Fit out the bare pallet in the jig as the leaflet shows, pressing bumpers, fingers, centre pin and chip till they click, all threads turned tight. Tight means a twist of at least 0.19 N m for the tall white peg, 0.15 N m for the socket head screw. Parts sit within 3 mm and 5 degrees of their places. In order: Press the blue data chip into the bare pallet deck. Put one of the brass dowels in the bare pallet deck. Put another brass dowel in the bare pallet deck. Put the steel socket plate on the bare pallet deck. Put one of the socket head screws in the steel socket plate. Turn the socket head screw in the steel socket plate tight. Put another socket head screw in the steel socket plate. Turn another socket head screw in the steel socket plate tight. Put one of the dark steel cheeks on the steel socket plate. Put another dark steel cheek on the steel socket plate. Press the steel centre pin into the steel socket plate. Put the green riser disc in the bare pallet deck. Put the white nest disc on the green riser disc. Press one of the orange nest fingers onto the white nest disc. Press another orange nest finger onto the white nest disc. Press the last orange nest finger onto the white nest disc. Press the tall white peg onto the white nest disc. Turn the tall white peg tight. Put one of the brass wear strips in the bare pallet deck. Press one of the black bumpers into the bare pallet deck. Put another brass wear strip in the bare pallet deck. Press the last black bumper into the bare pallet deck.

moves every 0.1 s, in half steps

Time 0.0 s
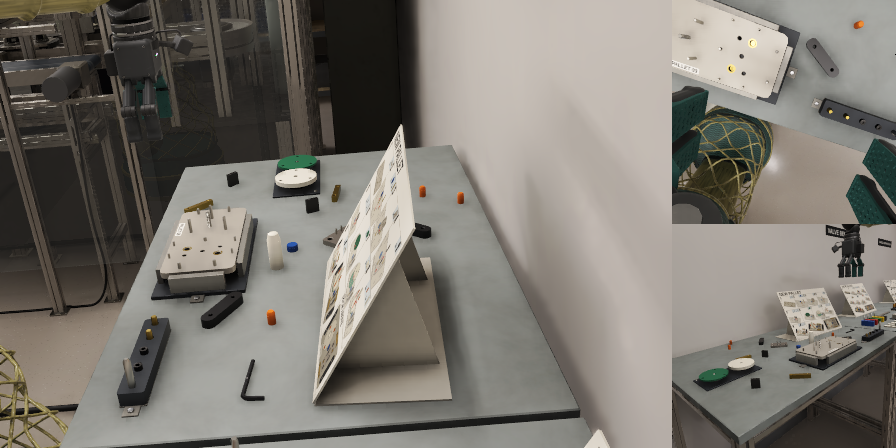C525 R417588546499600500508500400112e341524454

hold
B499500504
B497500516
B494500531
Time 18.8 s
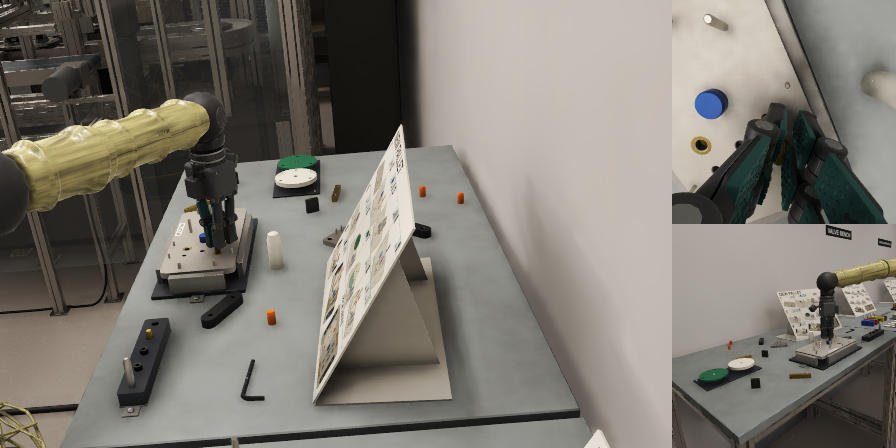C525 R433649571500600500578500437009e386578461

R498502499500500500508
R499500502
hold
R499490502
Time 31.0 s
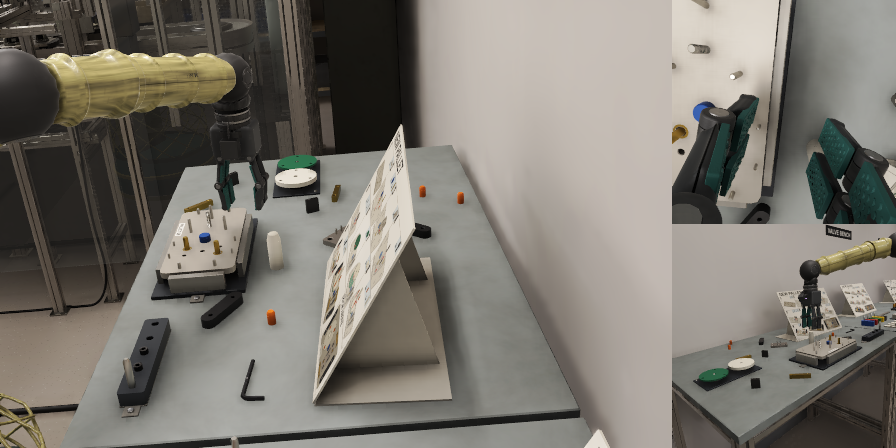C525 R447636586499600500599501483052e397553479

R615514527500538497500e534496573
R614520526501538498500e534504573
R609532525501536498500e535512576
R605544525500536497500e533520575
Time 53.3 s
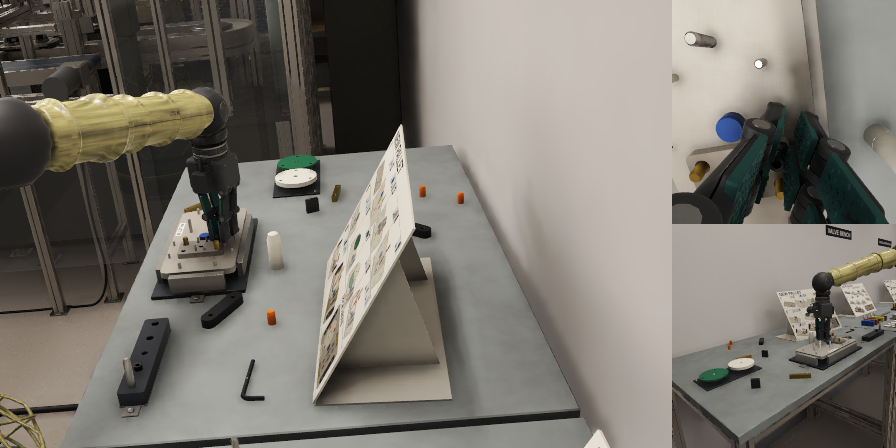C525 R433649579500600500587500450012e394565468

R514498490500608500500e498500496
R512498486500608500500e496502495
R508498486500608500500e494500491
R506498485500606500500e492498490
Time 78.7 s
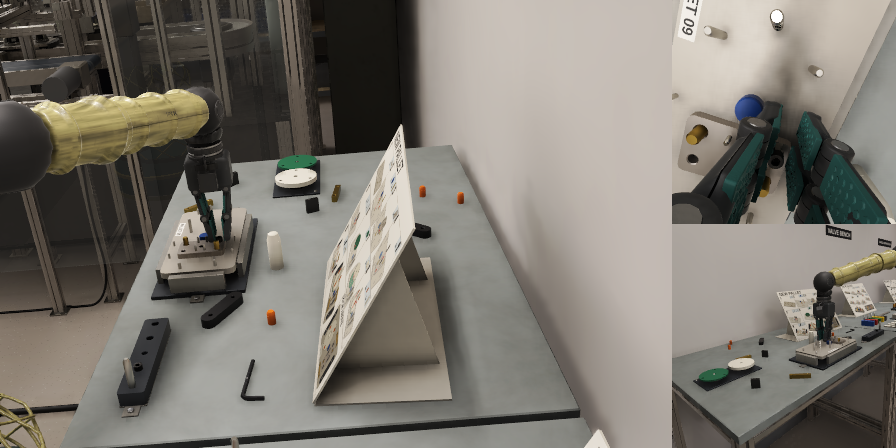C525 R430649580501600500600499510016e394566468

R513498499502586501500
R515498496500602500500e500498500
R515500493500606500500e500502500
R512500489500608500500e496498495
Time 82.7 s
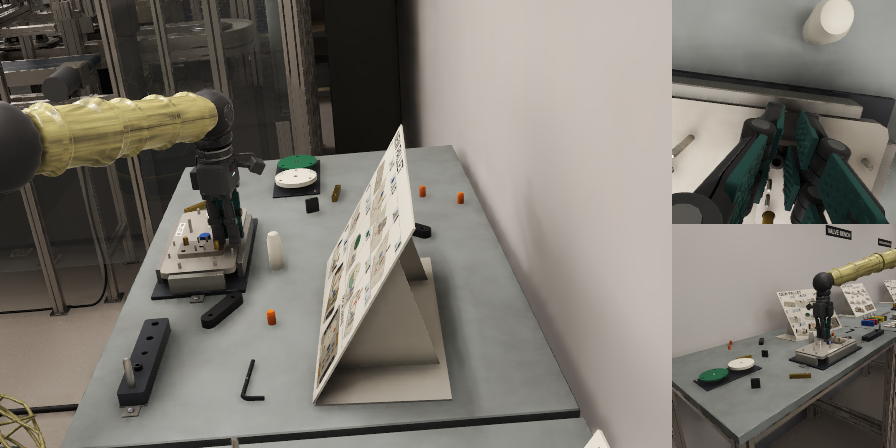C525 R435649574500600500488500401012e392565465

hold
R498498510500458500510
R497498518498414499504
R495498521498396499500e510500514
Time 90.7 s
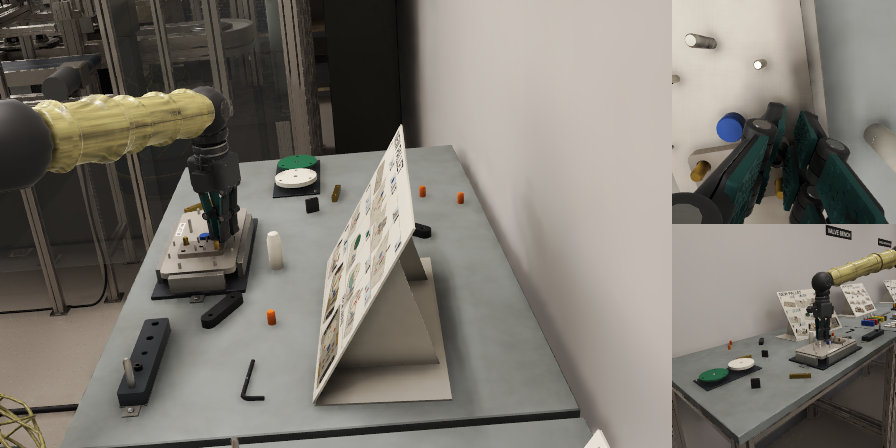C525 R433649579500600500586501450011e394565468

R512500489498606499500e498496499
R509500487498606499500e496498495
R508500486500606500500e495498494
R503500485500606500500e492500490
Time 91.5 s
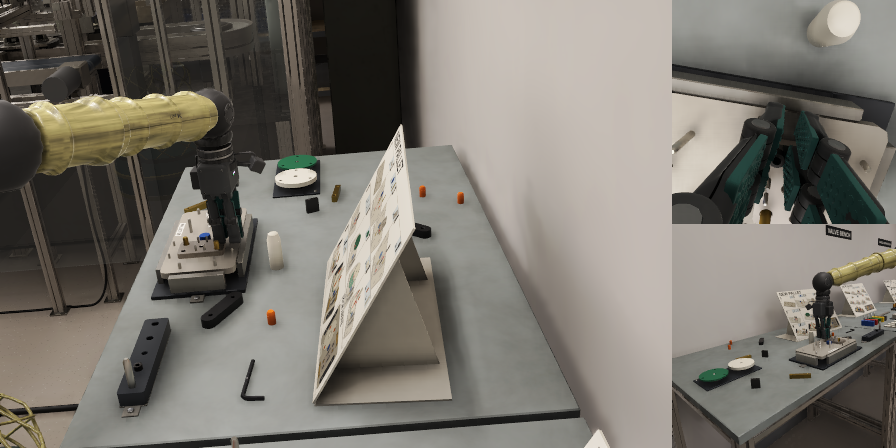C525 R435649575500600500492500400012e392565465

hold
R499500502500500500510
R499500502500500500504
hold
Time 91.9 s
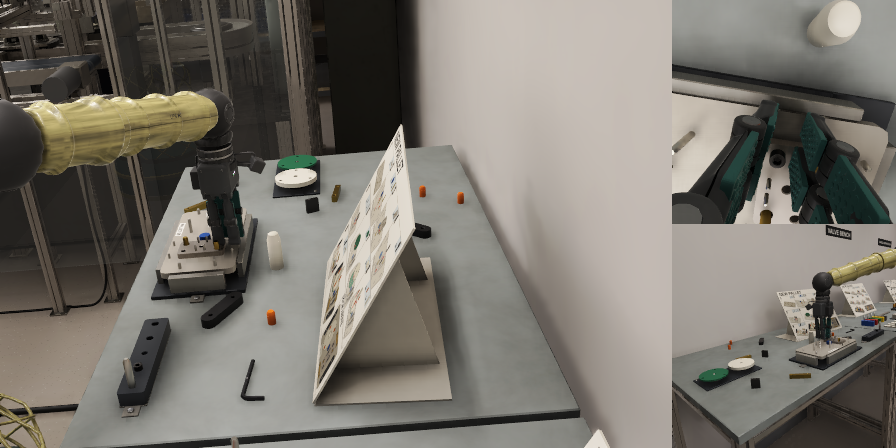C525 R435649575500600500492500400019e392565466

R499498502
R498498503500488500500
R498498510500448500500
R497500515500410500500e508502510
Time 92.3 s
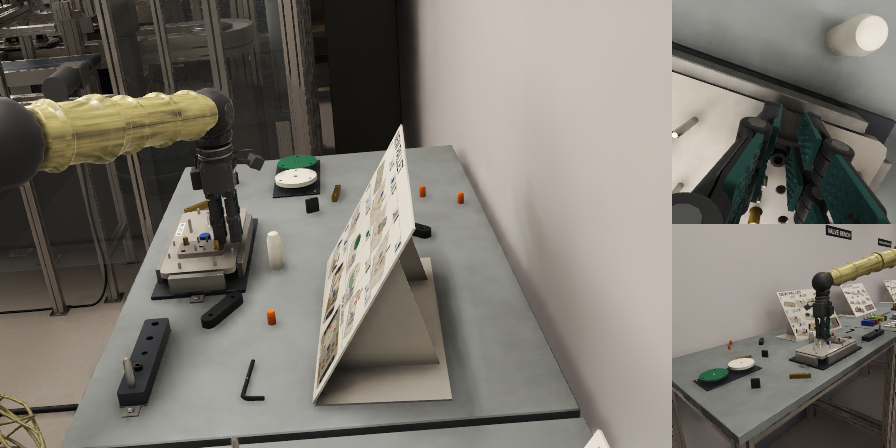C525 R435649576500600500518500402016e392564466

R496500517500396500500e507506507
R492500514500394500500e505504506
R488498514500394497500e504502505
R486498512500394497500e502500501
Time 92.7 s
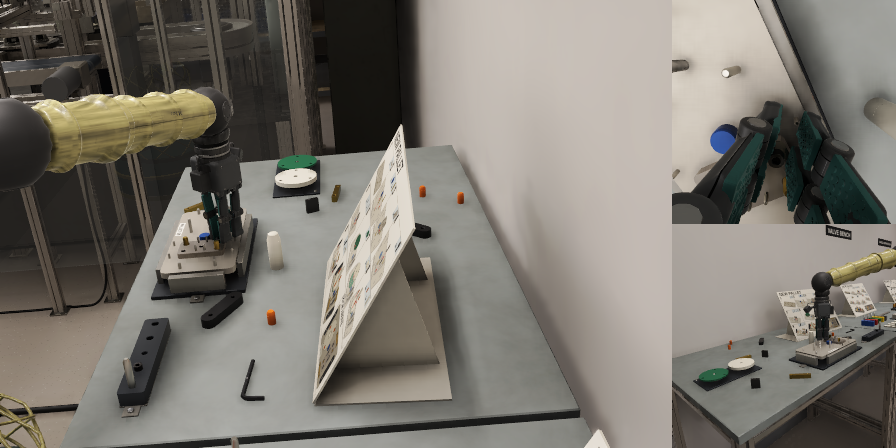C525 R433649579501600500583499444016e394565468

R484498509500396500500e502504501
R484498506500394500500e500506497
R485500504500414500500e500506497
R492500501500456500500
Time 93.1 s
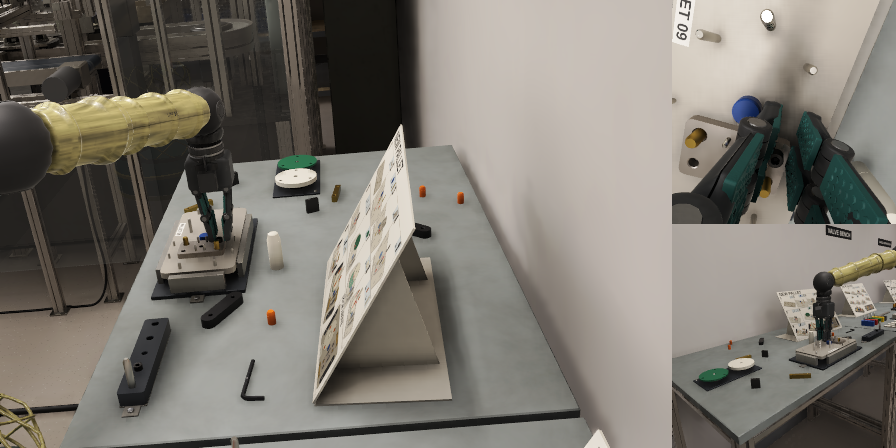C525 R431649580500600500600500504016e394566468

hold
hold
R499498502500500500484
hold
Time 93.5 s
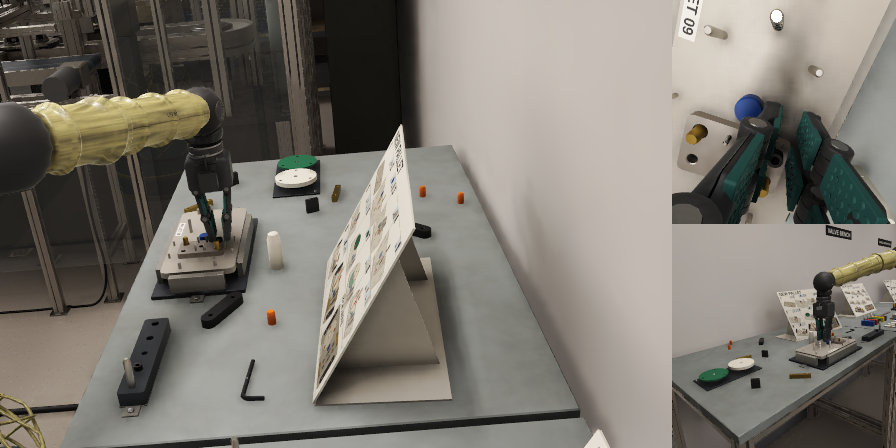C525 R430649580500600500599500510013e394566468

hold
R502498501
R502498501500506500500
R507498500500540500500
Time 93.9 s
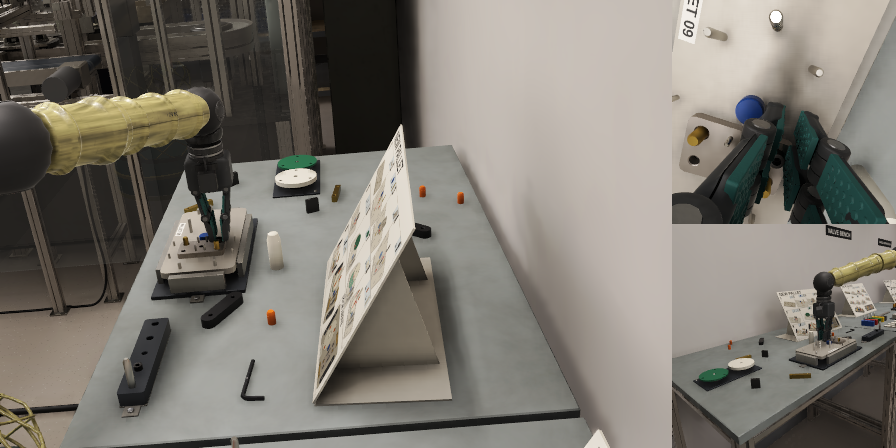C525 R430649580500600500600500505012e394566468

R513498499500580500500e500494503
R515498496498602499500e502500504
R515500493498606499500
R514500490500608500500
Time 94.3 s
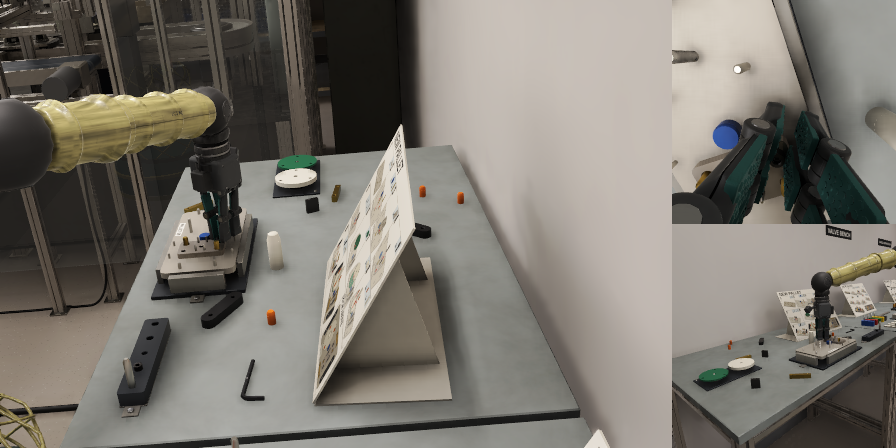C525 R434649579499600500577500436012e394565468

R511498488501608498500e495498494
R508498486500606497500e494504491
R504500483500606500500
R500500486500596500500
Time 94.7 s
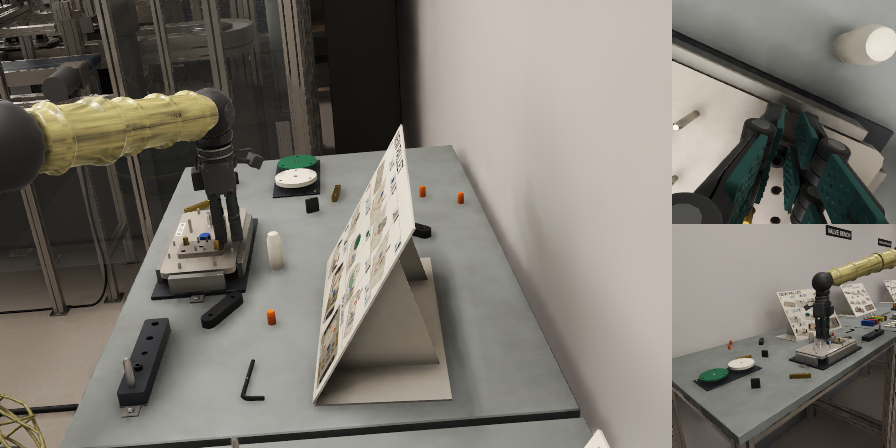C525 R435649575500600500508500400012e392565466

R499500492500558500500
R498498499498520499500
hold
hold
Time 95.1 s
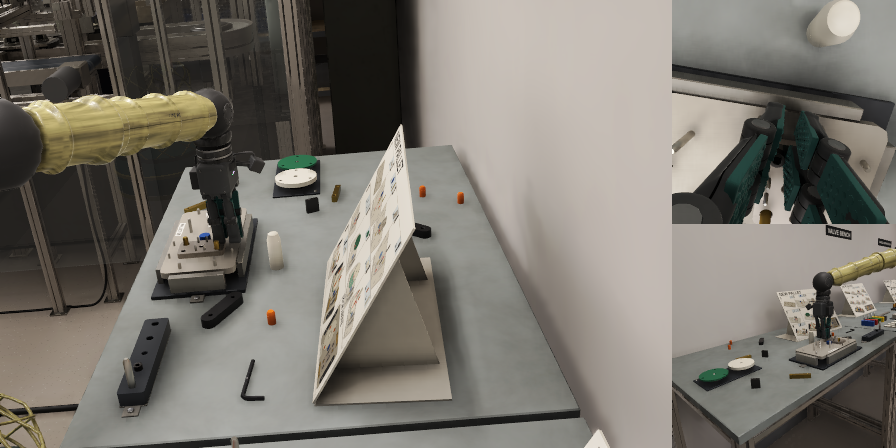C525 R435649575500600500492500400012e392564465

R500500503500500500510
R500500503500500500504
hold
hold
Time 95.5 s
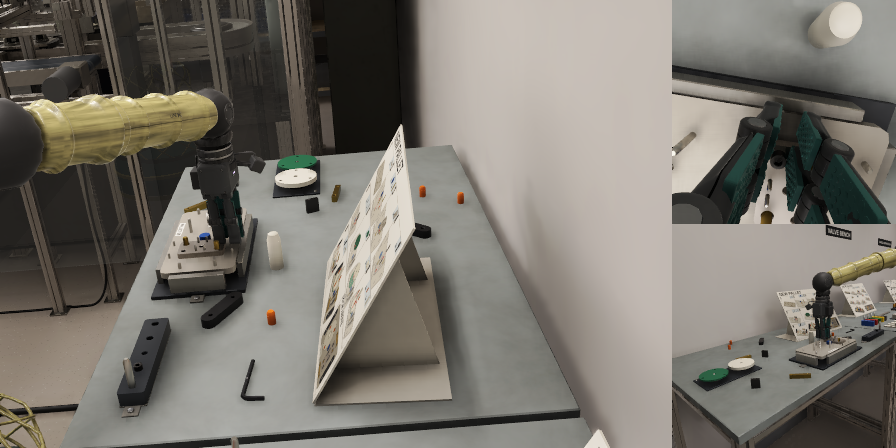C525 R435649575500600500492500400016e392564466

R498492499
R498472499
R499456502
R499468502
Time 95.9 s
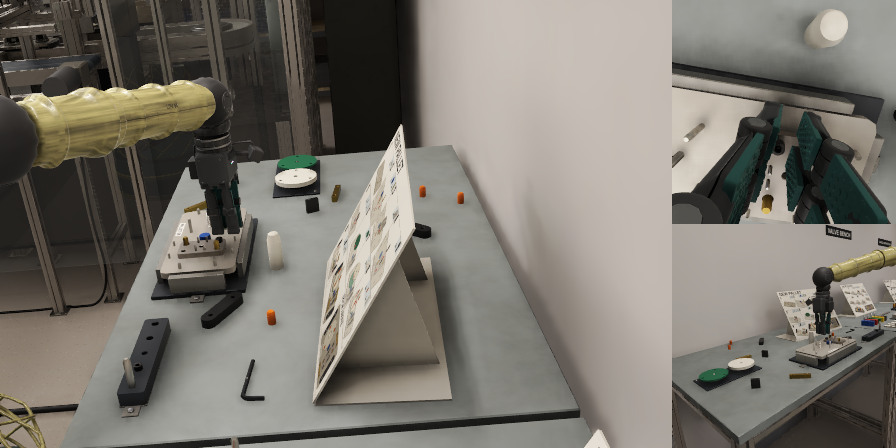C525 R435643575501600500492500400016e391563465

hold
hold
hold
hold
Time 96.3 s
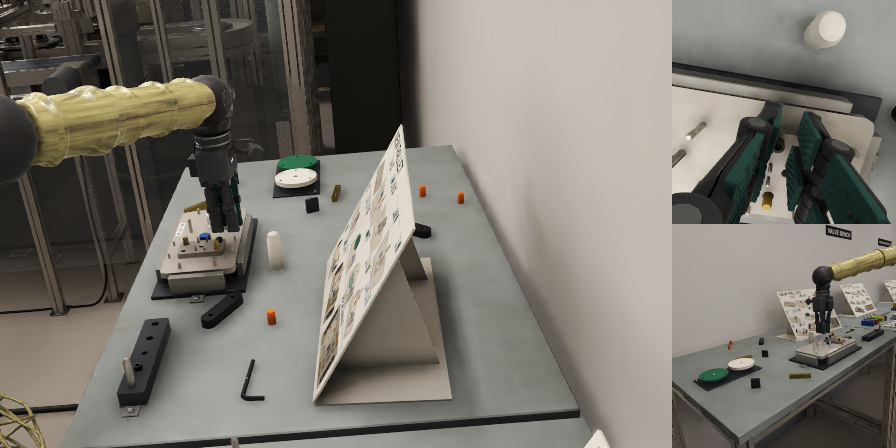C525 R435643575500600500492500400016e391562465

R497496498500502500513
R490492476500504500500e485518472
R482486449500506500500
R474482418500508500500
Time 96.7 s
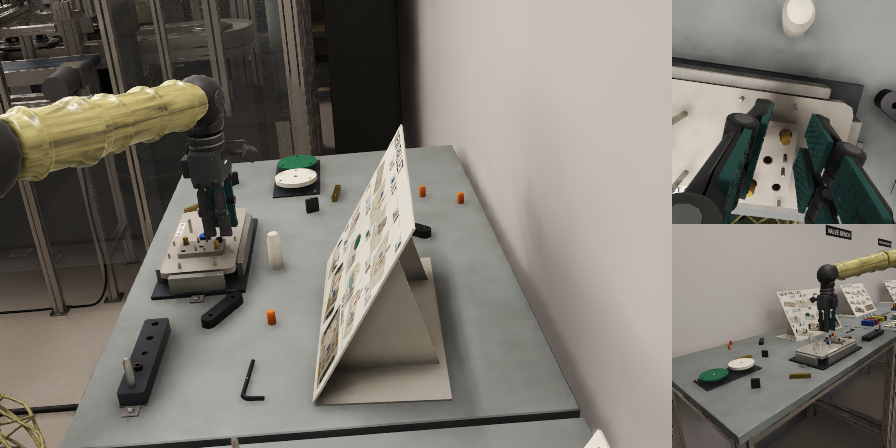C525 R433640567500600500488500401029e387566459

R468482399500510500500
R463486386500514500500
R460492379499514502500
R461498375499514502500
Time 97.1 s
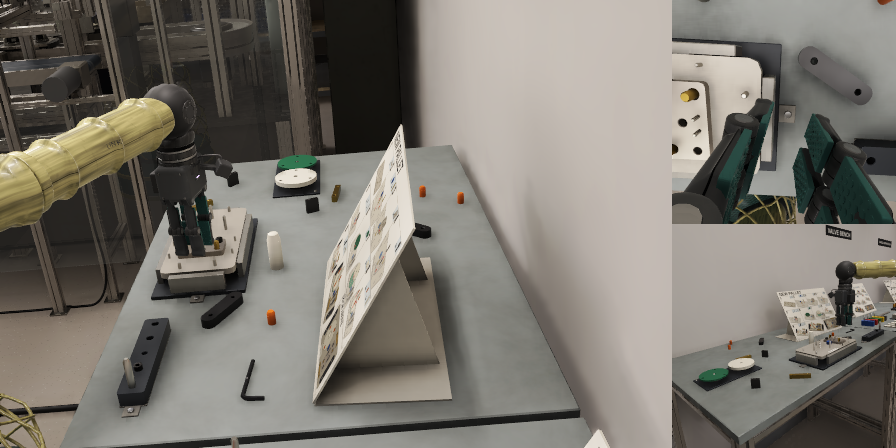C525 R426638545501600501480501402029e370581438

R461502378499514502500
R461506378497514500500
R461510378496514502500
R461518378496514502500e396604461
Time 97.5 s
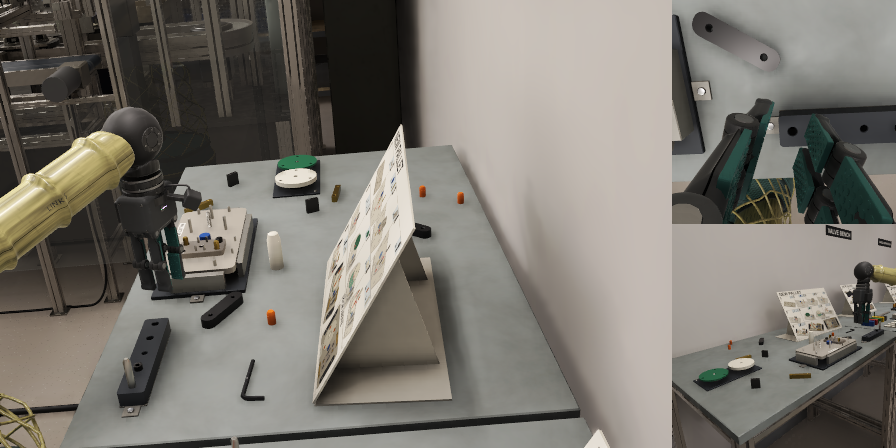C525 R417639515500600501469501405029e347607424

R460526376497514500500
R462534388497514500500
R467536401496512502500
R475536424496510502500e429532487
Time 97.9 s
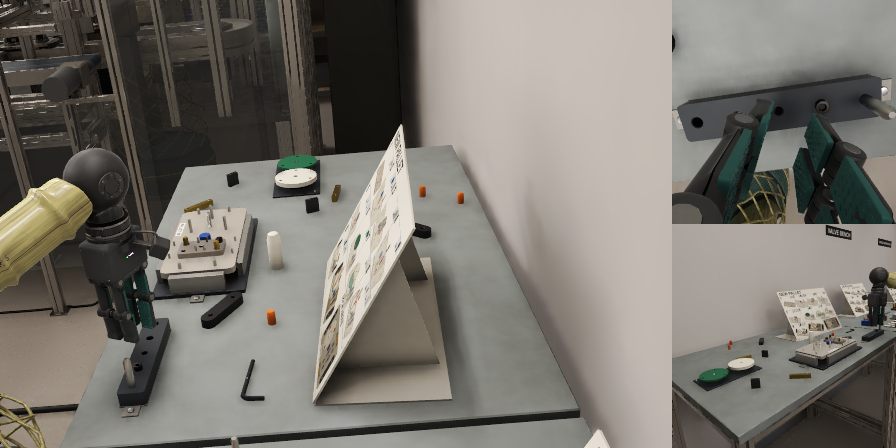C525 R410647492500600501460501408029e324626419

R484530447497508500500e444504485
R491518471e468492490
Re489492495
R500500500
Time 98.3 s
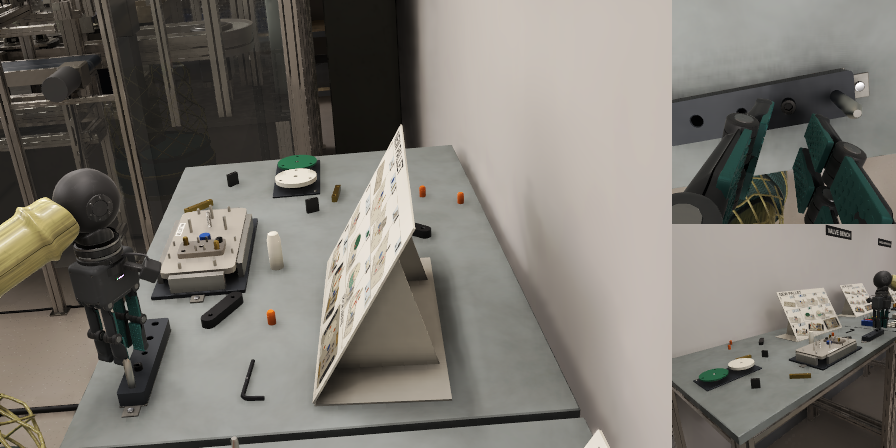C525 R408650487500600500458500409029e316627417

R499498502
hold
R499510502e496486495
R502522504e494472491
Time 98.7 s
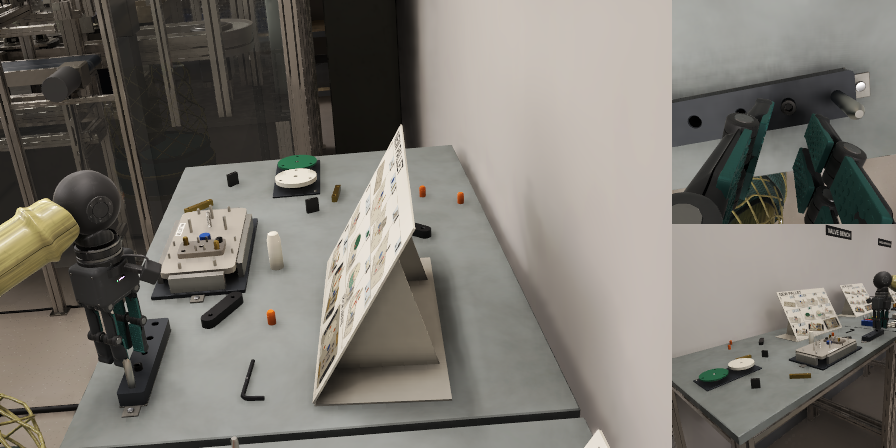C525 R408652487500600500458500409029e316625416

R502526504e493478493
R500520503e493490495
R497512500e494500498
R499504502
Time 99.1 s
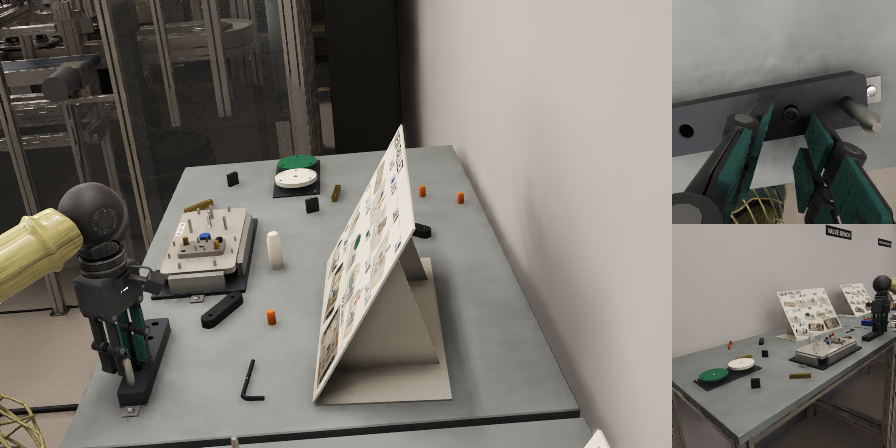C525 R408656487500600499458499409029e315622415

R497500500
hold
hold
hold
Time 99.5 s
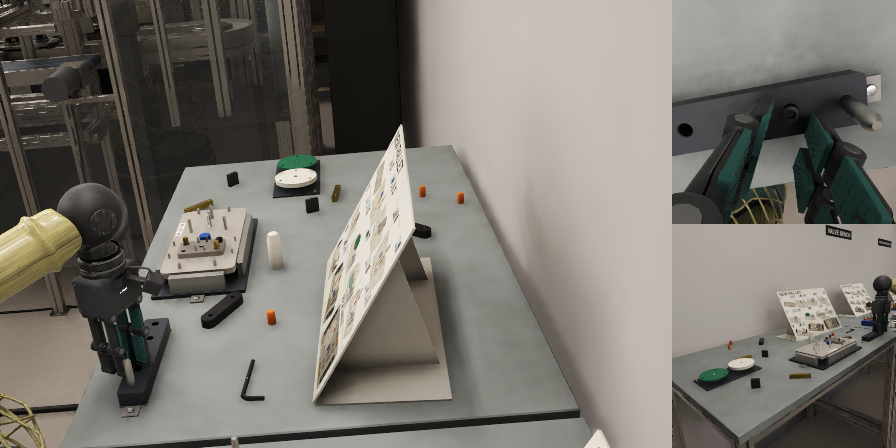C525 R408656487500600500458500409029e315623415

R502498501500500500471
hold
hold
hold
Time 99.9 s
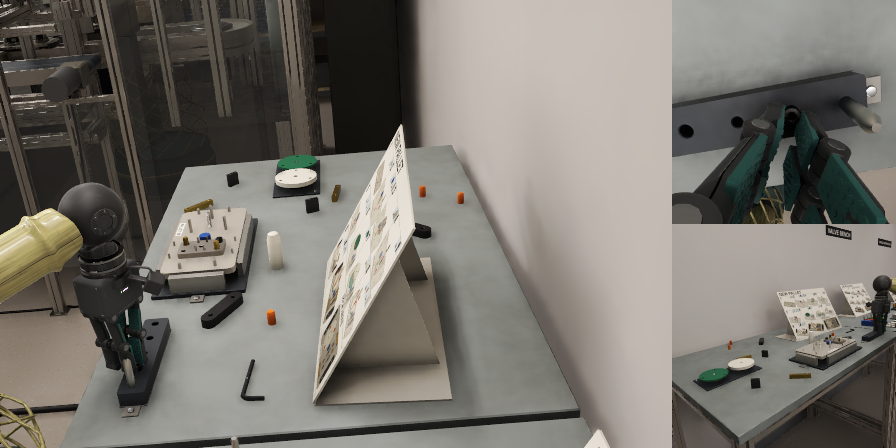C525 R408656487500600500458500409012e315622415

R499494502
R499478502e502476494
R499460502e505470493
R499448502e510476497
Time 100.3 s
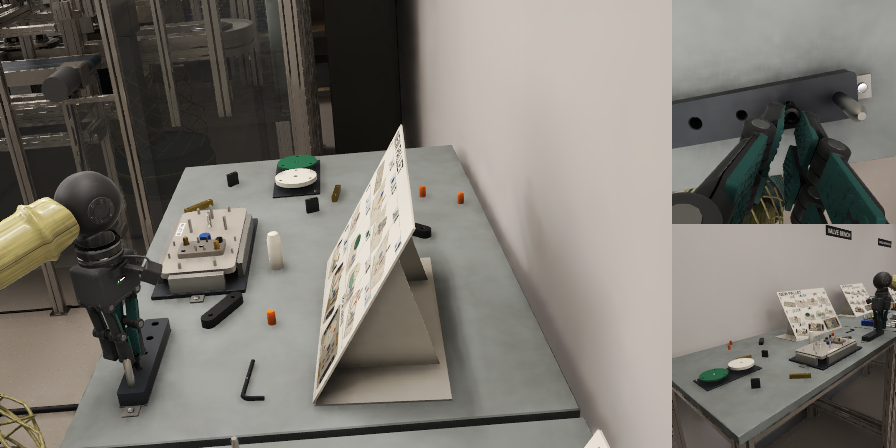C525 R408650487500600500458500409012e315619414

R501444513500490500500e518460495
R503446544500462500500e540452502
R507454573499438502500
R510460590500428500500
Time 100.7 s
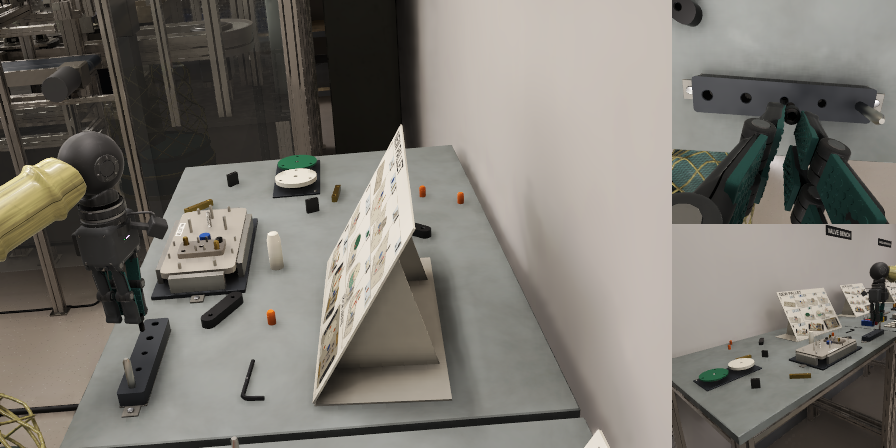C525 R410639498500600500489500401012e324610415

R509470595500424500500
R511476596500424500500
R513482600500424500500
R513488600502424501500
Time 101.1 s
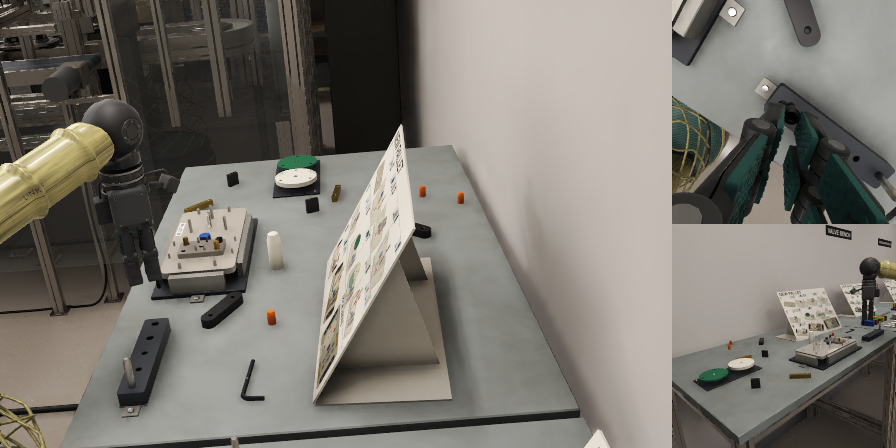C525 R412635519500600499545499411012e342601421

R510492600503424500500
R509496599501424498500
R506500602501424498500
R506506602500424500500
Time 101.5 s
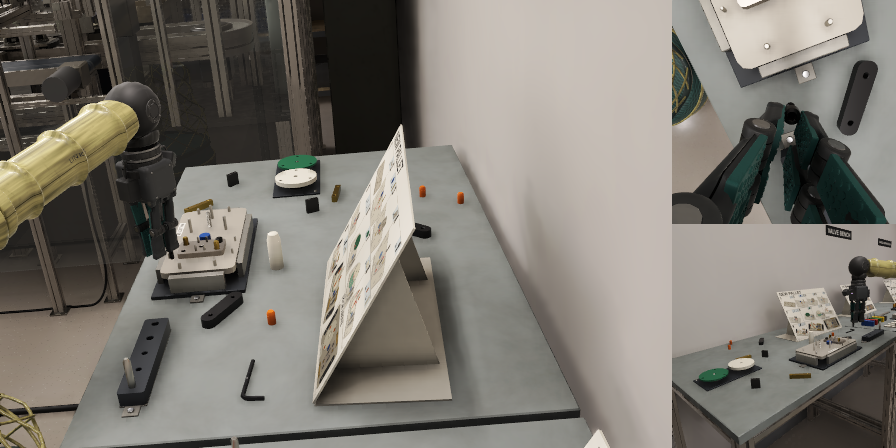C525 R414634540500600499586500450012e360591431

R505510597502426501500
R504512591503428500500
R504516581503436500500
R503526566501450498500
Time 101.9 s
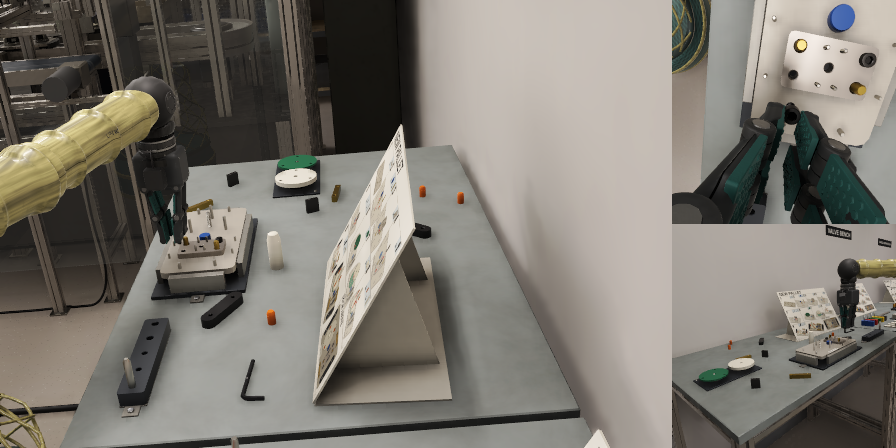C525 R415638559499600499600501498012e376581443

R503528544501466498500
R502516521501482498500
R501506506
hold
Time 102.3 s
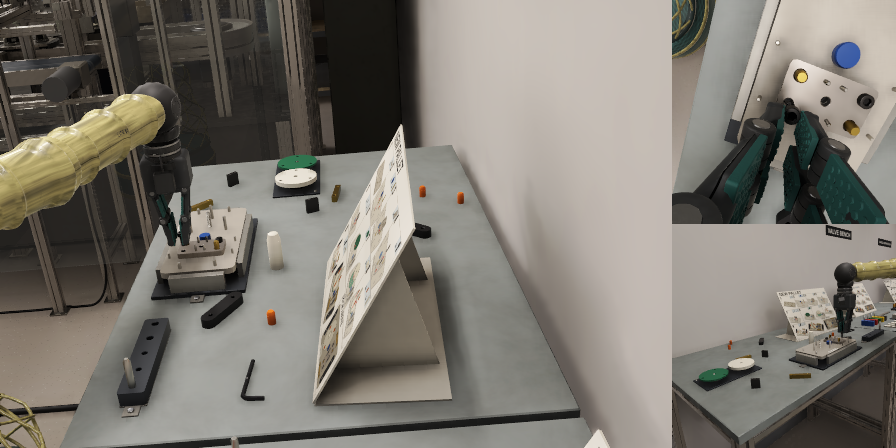C525 R415641563500600500599500510012e380579448

hold
hold
R498498499
hold
R500498497
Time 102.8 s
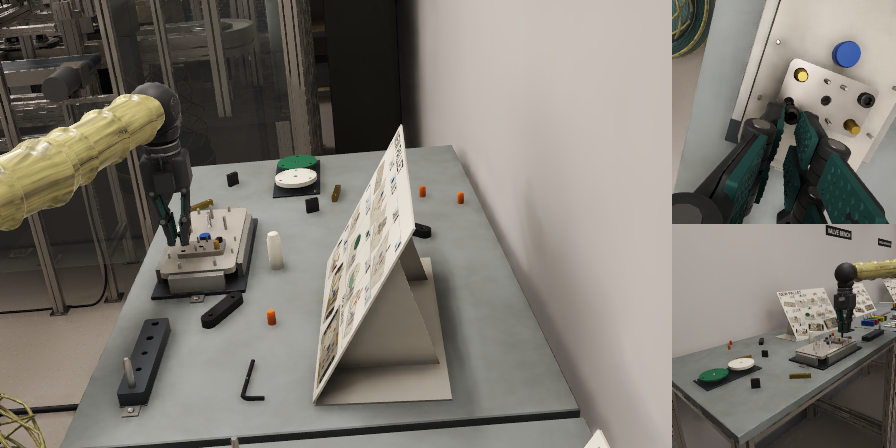C525 R415641563500600500600500510012e380580448

hold
hold
hold
R496508502
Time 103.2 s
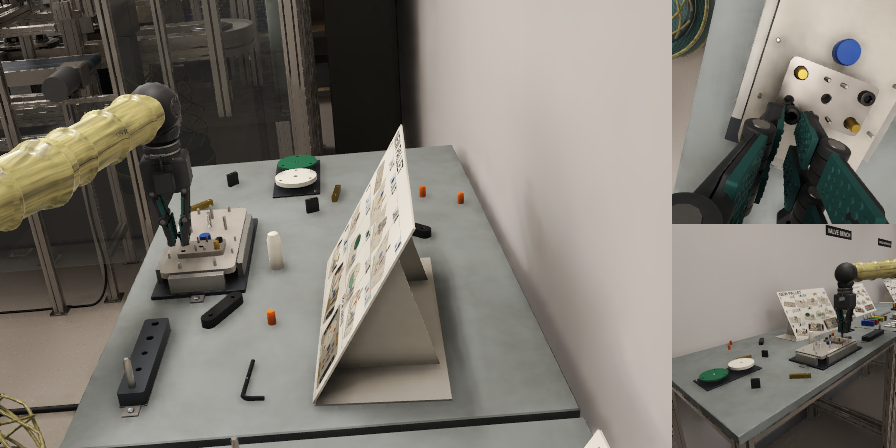C525 R415641563500600500600500510012e380580447

R495514504
R497516505502500501500
R498512503
R499512502
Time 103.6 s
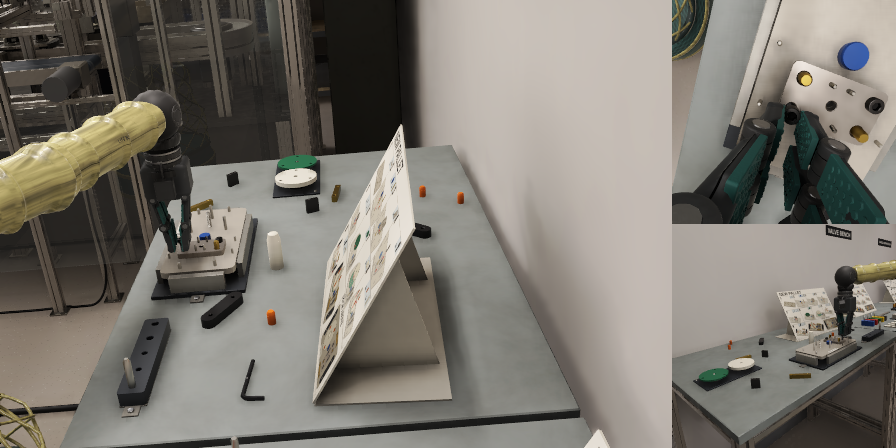C525 R415645563500600501600500510012e380580448

R500514500
R500516500
R499516502
R499510502
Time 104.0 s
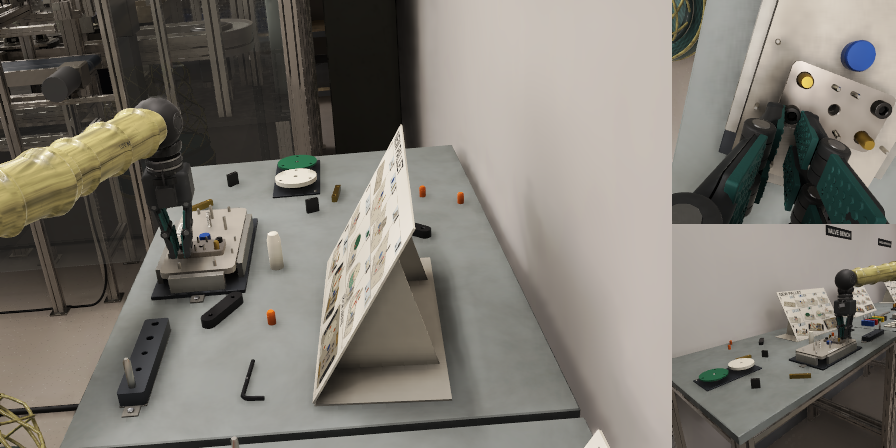C525 R415648563500600501600500510012e380581448

hold
hold
R492504501499542502500
R485504504499584502500e502506501
R483504507500598500500
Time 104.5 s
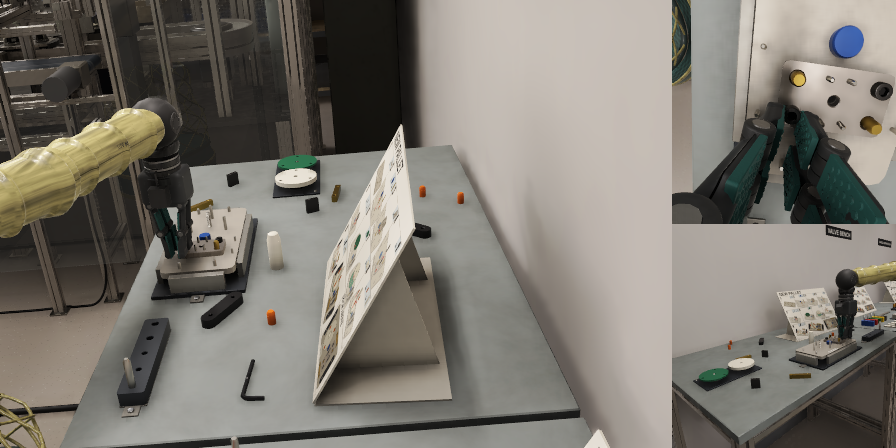C525 R414648563500600501599500489012e380581447

R483504510500600500500
R485504514500600503500
R489504516500600503500
R490504515502600501500
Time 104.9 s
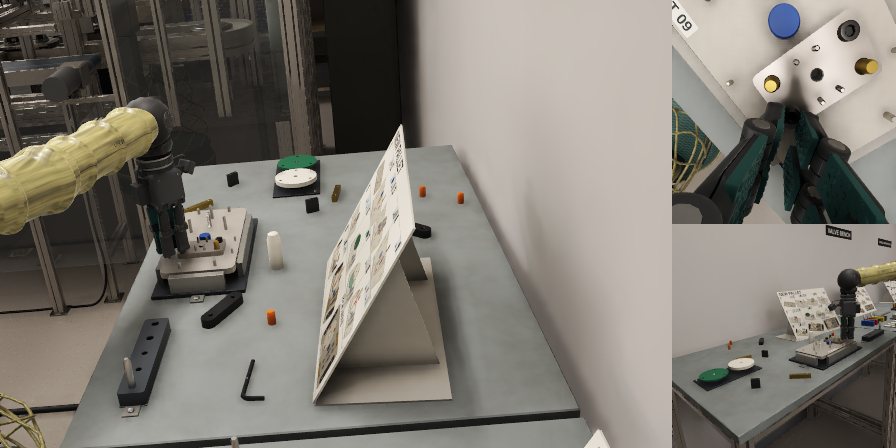C525 R411648565501600500558499419012e381580449

R493504517503600502500e509500511
R496504517503600502500e511504512
R498504513503582502500
R500504507502542501500
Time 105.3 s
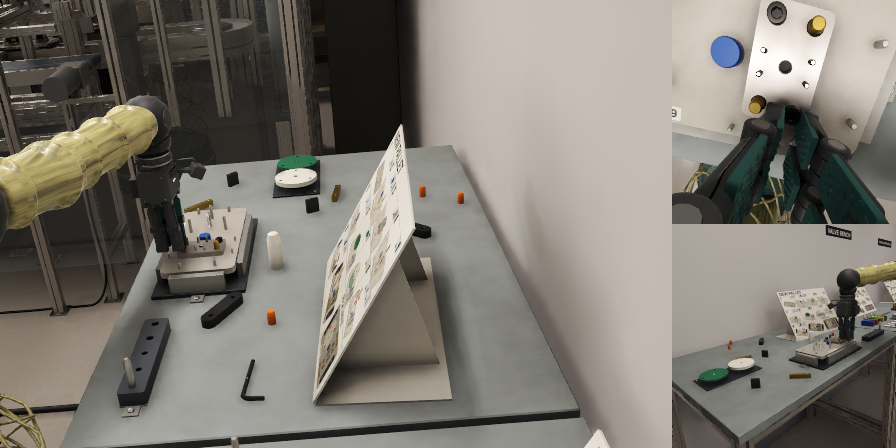C525 R410648568501600500493500400012e383580451

hold
hold
R498504499500502503510
R498504499500502503504
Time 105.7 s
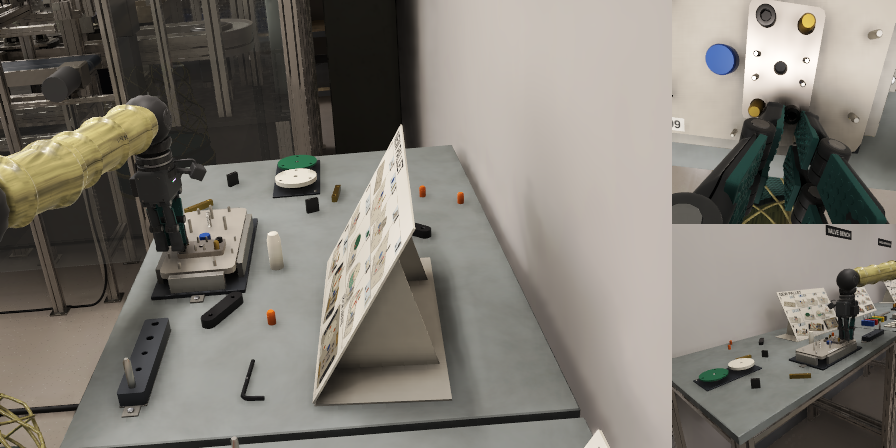C525 R410648568501600500488500401018e383580451

hold
hold
hold
hold
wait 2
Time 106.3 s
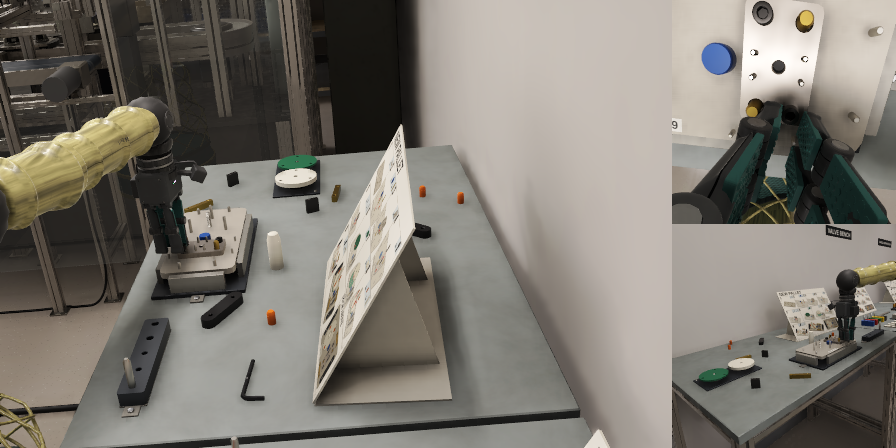C525 R410648568500600500487500401016e383580451

hold
hold
R499500504
hold
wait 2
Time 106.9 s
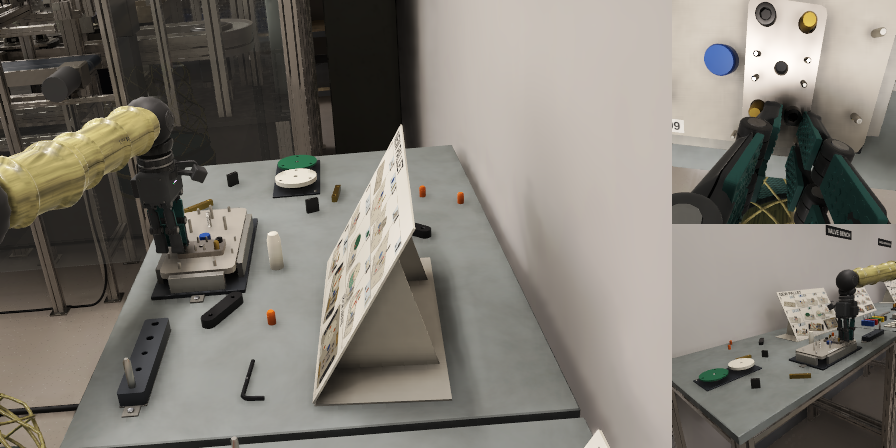C525 R410648569500600500487500401016e383580451

R500498493498458499500
R501500484498416499500
R503500482500402500500
R505502486500402500500
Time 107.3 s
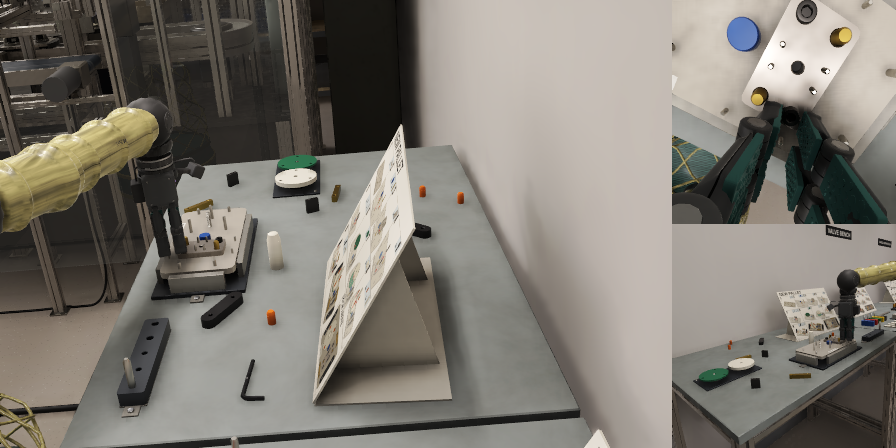C525 R410648566500600500535500406016e382580449

R507502490498400499500e495508494
R510500492498400499500e496508495
R510500492500400500500e497506498
R513500495500402500500e498504496
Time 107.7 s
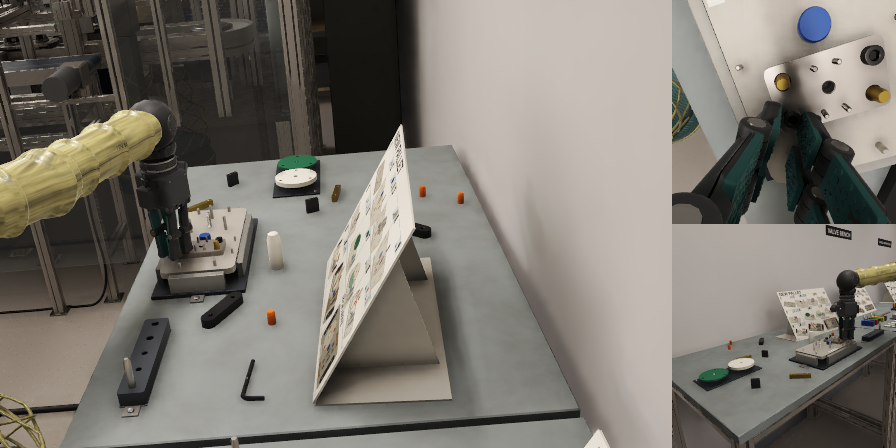C525 R412649564500600500590500456016e380581448

R515500496500402500500
R513500499498420499500
R506500502498458499500
hold
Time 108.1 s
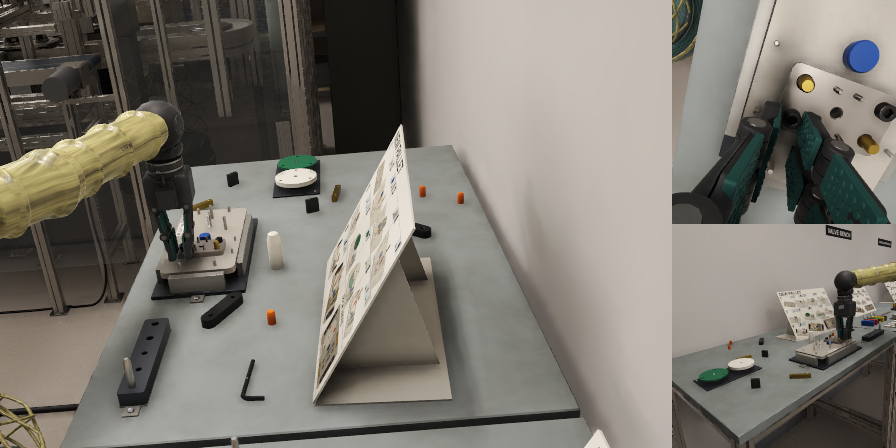C525 R415649563500600500600500509016e381581448

hold
R492500501501542498484
R486500502501584498500
R483498503502598501500
